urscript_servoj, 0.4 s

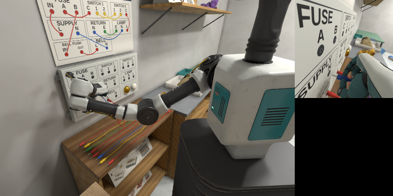R joints 53 -2 57 -64 -110 115, 572 -378 1027, 24 -49 -84, -62 -74 26, 1, tips 18 34 106, 18 56 108, 7 46 63, -10 43 56, -22 41 51. Torso joints 339. Base. Camera 320 383 1404, -4 -88 -47, -100 4 0
servoj([0.9258, -0.0266, 0.9969, -1.1148, -1.9224, 2.0094])
rq_move(251)
set_thumb([0.018, 0.034, 0.106])
set_index([0.018, 0.056, 0.108])
set_middle([0.007, 0.046, 0.063])
set_ring([-0.010, 0.043, 0.056])
set_little([-0.022, 0.041, 0.051])
set_torso([0.339])
set_base([0.000, 0.000, 0.0000])

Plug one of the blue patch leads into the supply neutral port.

servoj([0.9248, -0.0267, 1.0008, -1.1138, -1.9200, 2.0058])
rq_move(255)
set_thumb([0.018, 0.038, 0.104])
set_index([0.020, 0.053, 0.106])
set_middle([0.007, 0.045, 0.065])
set_ring([-0.010, 0.043, 0.058])
set_little([-0.021, 0.040, 0.053])
set_base([0.000, 0.000, -0.0001])
